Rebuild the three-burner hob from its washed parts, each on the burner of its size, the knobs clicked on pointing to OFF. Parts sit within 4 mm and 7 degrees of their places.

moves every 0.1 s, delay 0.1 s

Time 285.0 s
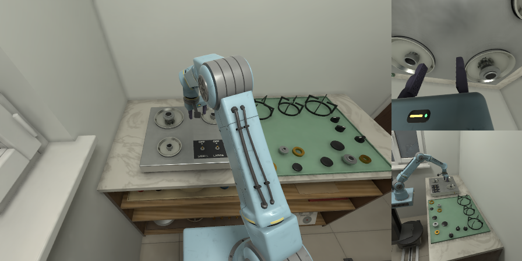C546 R499640404500600501411500453061e518550334

R553501487500504500500
R553501487500504500500
R552502487500504500500
R552502487500504500500
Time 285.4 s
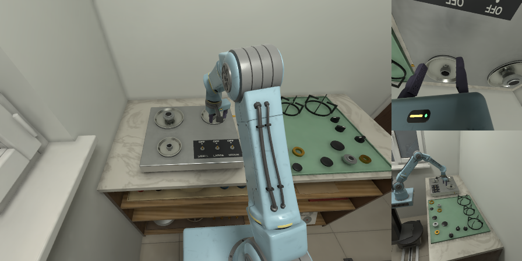C546 R522640398500600500409500459061e530544331

R553502486500504500500
R553503487500504500500
R552503488500504499500
R552502487500504499500
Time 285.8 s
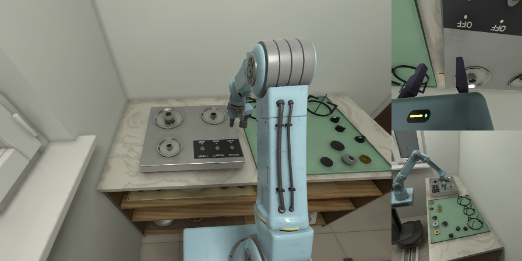C546 R546642392500600500406500465061e541540328

R552503486499504500500
R553503487499504500500
R552504487500504500500
R552504487500504500500
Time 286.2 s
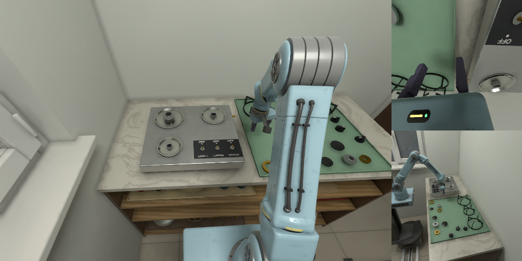C546 R569643386500600500404500471061e552539327

R552504487500504500500
R552504488500504500500
R552504487500504500500e524506500
R552504487500505500500
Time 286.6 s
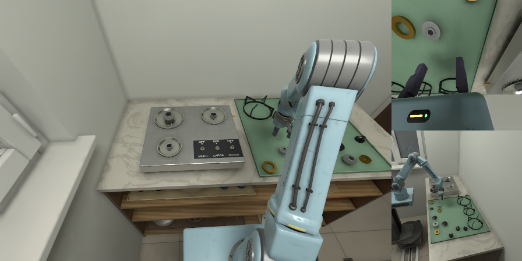C546 R592645381500600500403500476061e564540326

R552504487500505500500
R553505487500504500500
R552505487500504499500
R551505487500504499500
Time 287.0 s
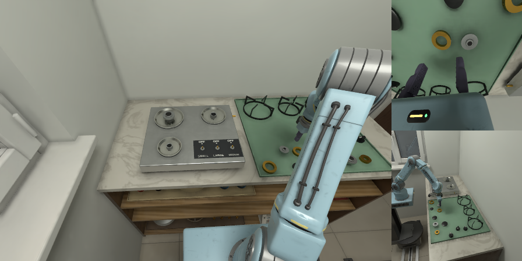C546 R618647374500600500401500484061e579545326

R552505487500504500500
R553506487500504500500
R552507488501504500500
R551507488501503500500
